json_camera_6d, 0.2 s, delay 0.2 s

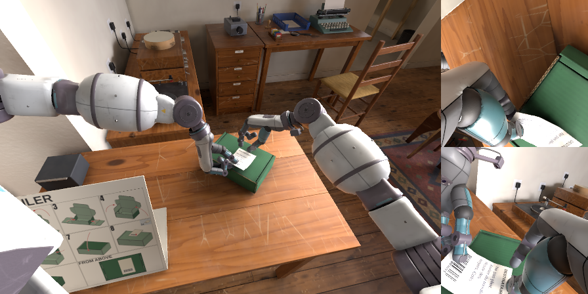R 96 -7 751, -39 71 59, -76 -61 24, 6, tips 16 38 154, 24 75 155, 9 55 93. L 42 59 690, 83 25 49, 33 -94 -7, 0, tips 21 -48 153, 25 -65 155, 9 -54 85. Base. Head 29 48. Camera 1436, 0 -66 -75
{"right": {"position": [0.096, -0.007, 0.751], "rotation": [-0.524, 0.353, -0.775, -0.759, -0.606, 0.238], "gripper": 0.006, "thumb": [0.016, 0.038, 0.154], "index": [0.024, 0.075, 0.155], "middle": [0.009, 0.055, 0.093]}, "left": {"position": [0.042, 0.059, 0.690], "rotation": [-0.444, -0.219, 0.869, 0.327, -0.943, -0.071], "gripper": 0.000, "thumb": [0.021, -0.048, 0.153], "index": [0.025, -0.065, 0.155], "middle": [0.009, -0.054, 0.085]}, "base": [0.000, 0.000, 0.000], "head": [0.498, 0.846]}

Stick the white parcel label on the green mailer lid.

{"right": {"position": [0.106, -0.025, 0.748], "rotation": [-0.522, 0.355, -0.776, -0.759, -0.608, 0.233], "gripper": 0.008, "thumb": [0.018, 0.038, 0.154], "index": [0.024, 0.075, 0.155], "middle": [0.009, 0.055, 0.093]}, "left": {"position": [0.043, 0.059, 0.690], "rotation": [-0.444, -0.218, 0.869, 0.327, -0.942, -0.070], "gripper": 0.000, "thumb": [0.022, -0.052, 0.152], "index": [0.026, -0.061, 0.154], "middle": [0.009, -0.054, 0.084]}, "base": [0.000, 0.000, 0.000], "head": [0.496, 0.844]}
